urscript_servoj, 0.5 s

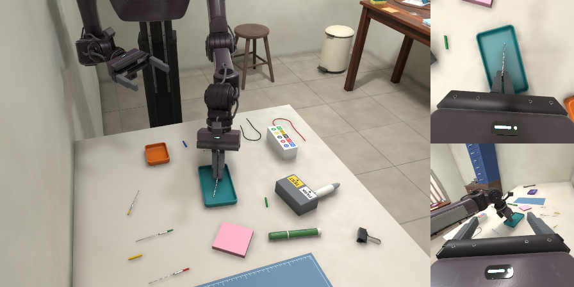R joints -15 2 -6 125 -41 -22 -162, 484 -2 217, 71 70 -11, 69 -72 -9, 110. L joints 34 0 -4 61 -17 -72 5, 693 165 20, 38 -7 -92, -28 -96 -4, 3. Torso joints 739. Base. Camera 1415 78 673, -79 9 -60, 11 99 -1
servoj([-0.2596, 0.0300, -0.1034, 2.1819, -0.7240, -0.3761, -2.8212]) # right
rq_move(0) # right
servoj([0.5988, 0.0042, -0.0758, 1.0670, -0.3014, -1.2501, 0.0791]) # left
rq_move(248) # left
set_torso([0.739])
set_base([0.000, 0.000, 0.0000])

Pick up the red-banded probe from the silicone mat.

servoj([0.5995, 0.0038, -0.0753, 1.0666, -0.3018, -1.2512, 0.0789]) # left
rq_move(223) # left
